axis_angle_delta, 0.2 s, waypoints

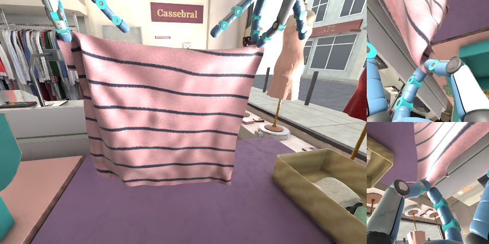R 478 -239 1252, 34 1 -94, 94 1 34, 0, tips 0 -5 121, 96 0 108, 0 9 122, -96 0 108. L 480 103 1255, 35 1 -94, -89 -29 -34, 0, tips 0 3 120, 91 0 113, 0 -10 122, -96 0 109. Base. Head -12 22. Camera 167 -19 1222, 91 -19 -38, -21 -98 0

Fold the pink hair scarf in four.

right position: 0.3 -0.1 -0.3; thumb: 0.0 0.7 -0.4; index: 0.0 0.0 0.0; middle: 0.0 -1.0 -0.5; ring: 0.0 0.0 0.0
left position: 0.3 0.2 -0.3; rotation: -0.34 -0.07 0.94 3.2; thumb: 0.0 -0.5 -0.3; index: 0.2 0.0 -0.2; middle: 0.0 1.0 -0.5; ring: -0.1 0.0 -0.1
base: 0.0 0.0 0.0
